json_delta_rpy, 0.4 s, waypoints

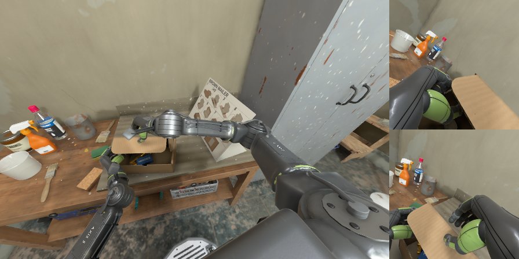R 519 26 286, 25 39 -88, 92 18 34, 22, tips 16 28 124, 21 66 126, 4 66 125, -13 66 121, -27 68 109. L 568 118 205, 87 -47 -17, -49 -86 -14, 20, tips 15 -29 125, 21 -65 126, 4 -65 125, -12 -66 121, -28 -67 109. Base. Head -24 43. Camera 99 -34 661, 67 -30 -68, -41 -91 0

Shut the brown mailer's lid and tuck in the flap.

{"right": {"position": {"x": 0.2, "y": -0.1, "z": -0.5}, "grip": 0.24, "thumb": {"thumb_x": -1.8, "thumb_y": -0.3, "thumb_z": 0.1}, "middle": {"middle_x": 0.0, "middle_y": 0.1, "middle_z": 0.0}, "ring": {"ring_x": 0.0, "ring_y": 0.1, "ring_z": 0.0}, "little": {"little_x": -0.1, "little_y": 0.1, "little_z": 0.0}}, "left": {"position": {"x": -34.3, "y": 16.6, "z": 1.4}, "thumb": {"thumb_x": 0.5, "thumb_y": -0.2, "thumb_z": -0.1}, "index": {"index_x": 0.0, "index_y": -0.7, "index_z": -0.1}, "middle": {"middle_x": 0.0, "middle_y": -0.1, "middle_z": 0.0}, "ring": {"ring_x": 0.0, "ring_y": 1.2, "ring_z": -0.1}, "little": {"little_x": -0.1, "little_y": 0.5, "little_z": -0.1}}, "base": {"forward": 0.1, "left": 0.0, "turn_left": 0.0}}
